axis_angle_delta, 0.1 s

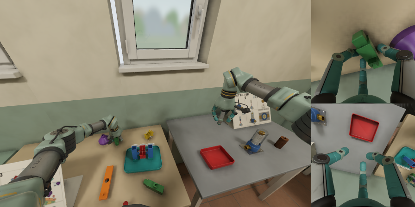R 627 -237 318, 1 -5 -100, -17 98 -5, 38, tips 0 -47 146, 15 9 147, -15 8 147. L 632 429 20, 25 9 -97, -54 84 -6, 38, tips 0 47 147, 15 -9 146, -15 -9 146. Base. Head 12 30. Camera 117 19 686, 85 17 -50, 20 -98 0

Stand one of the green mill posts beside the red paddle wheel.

right position: 0.0 0.0 0.0; gripper: 3.8; thumb: 0.0 0.0 0.0; index: 0.0 0.0 0.0; middle: 0.0 0.0 0.0
left position: 0.0 0.0 0.0; gripper: 2.9; thumb: 0.0 -0.4 0.0; index: -0.3 0.2 0.0; middle: 0.3 0.2 0.0
base: 0.0 0.0 0.0
head: 0.1 0.0
